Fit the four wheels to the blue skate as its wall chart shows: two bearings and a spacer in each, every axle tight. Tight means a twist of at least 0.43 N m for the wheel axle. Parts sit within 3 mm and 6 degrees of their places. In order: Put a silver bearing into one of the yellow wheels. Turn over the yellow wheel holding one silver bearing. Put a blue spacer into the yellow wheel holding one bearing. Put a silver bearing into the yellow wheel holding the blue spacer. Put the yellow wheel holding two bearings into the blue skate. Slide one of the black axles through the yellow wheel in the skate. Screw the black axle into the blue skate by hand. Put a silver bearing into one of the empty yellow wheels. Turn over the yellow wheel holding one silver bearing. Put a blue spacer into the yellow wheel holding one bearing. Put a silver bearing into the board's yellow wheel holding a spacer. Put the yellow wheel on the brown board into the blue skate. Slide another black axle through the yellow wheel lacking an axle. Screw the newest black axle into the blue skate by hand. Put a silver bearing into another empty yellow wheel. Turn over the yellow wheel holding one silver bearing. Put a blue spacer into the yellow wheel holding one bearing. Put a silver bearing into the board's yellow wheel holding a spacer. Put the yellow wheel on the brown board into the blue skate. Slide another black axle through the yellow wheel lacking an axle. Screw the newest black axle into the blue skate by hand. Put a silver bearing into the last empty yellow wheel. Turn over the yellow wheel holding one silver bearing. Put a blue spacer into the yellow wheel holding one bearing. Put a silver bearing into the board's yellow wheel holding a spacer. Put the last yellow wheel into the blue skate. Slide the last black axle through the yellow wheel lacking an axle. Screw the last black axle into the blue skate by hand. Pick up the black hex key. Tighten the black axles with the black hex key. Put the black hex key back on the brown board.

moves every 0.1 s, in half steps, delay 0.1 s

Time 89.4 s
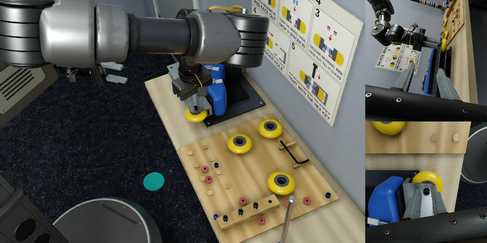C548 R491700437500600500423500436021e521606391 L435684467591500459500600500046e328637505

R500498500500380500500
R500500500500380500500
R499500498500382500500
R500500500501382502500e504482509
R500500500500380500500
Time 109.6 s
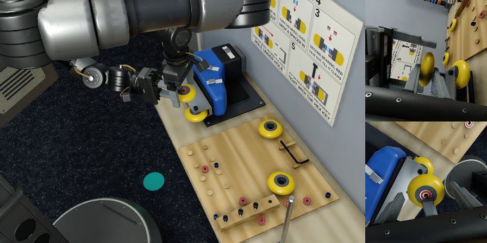C548 R484684437500600500459500409094e523590399 L483683438591500459500600500024e369645478

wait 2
L500498500485500507500
L500500500460500518500
L498500501432500530500e489510494
L498500501410500540500
L500498500399500547500
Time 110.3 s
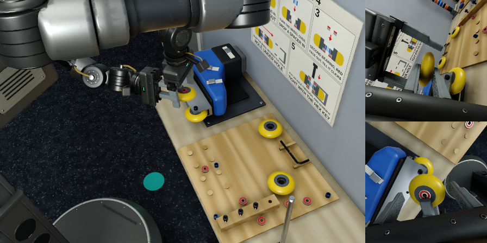C548 R484684437500600500459500409094e523590399 L483683438591500459487595471024e367646477

L498500501397500548500
L498500501394500547500
R502500499 L500500500394500547500
L500498500394500547500e488514479
L500498500394500547500
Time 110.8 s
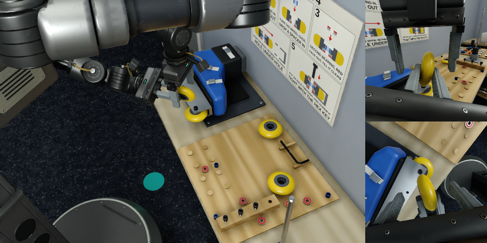C548 R484684437500600500459500409094e523590398 L483683438591500459460517410024e362652472

L500498500394500547500
L500500500395500549500
L500500500395500549500
L500500500394500547500
L500498500408500539500
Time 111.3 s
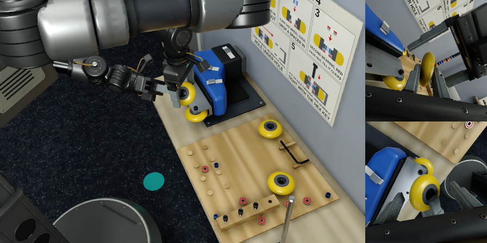C548 R484685437500600500459500409094e523590398 L483683438591501460477419446024e360656464

L500498500427500533500e502504484
R498498501500500500460 L500500500454500520500
R498500501500500500460 L500498500480500509500
R500500500500500500460
R499500498500500500460
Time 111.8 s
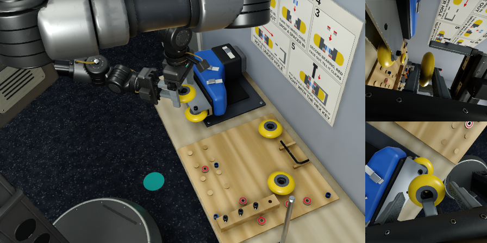C548 R484684437500600500459500409084e523590399 L483683438591500460500400500024e360657459

R500498500500500500460
R500500500500500500490
R500500500500500500490
R500498500500500500490
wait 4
L497502499502500499522
hold
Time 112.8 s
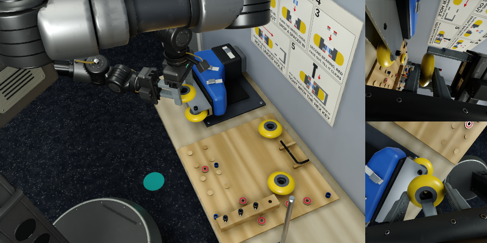C548 R484684437500600500459500409070e523590398 L483683438591500460500400500024e360657459

hold
hold
L501498502
hold
hold
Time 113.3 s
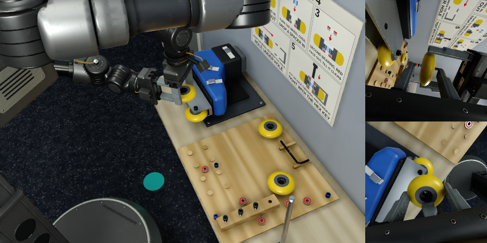C548 R484684437500600500459500409070e523590398 L483683438591500460500400499046e360657459

hold
L481500506
R500498500 L462500517
R506490493500498500500 L435500531
R516484482500496500500 L416500542
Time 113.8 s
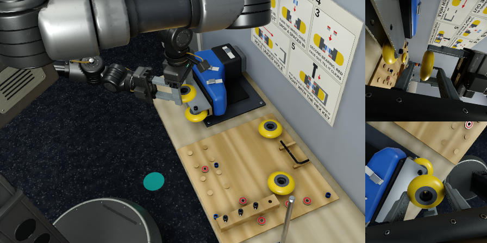C548 R484684437500600500459500409070e523590398 L477683440591500460500400499046e356659461

R538498457500492500500 L404500554
R562520433500490500500 L401500557
R578552415500488500500 L403502563
R585578410500486500500e509520393 L408504563e416492542
R577594417500486500500e502524416 L413502561
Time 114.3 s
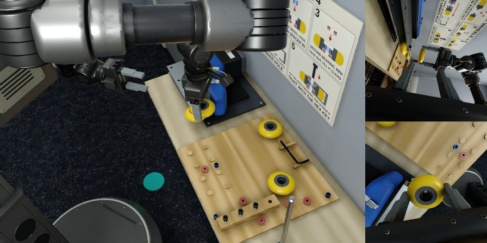C548 R499691421499600500468499405070e527590380 L451683455592501460501400499046e331662468

R565596429502488499500 L420502557
R544584452502492499500 L440502542
R525572473501494497500 L463502525
R511548491 L485500511
R504526498500500500500
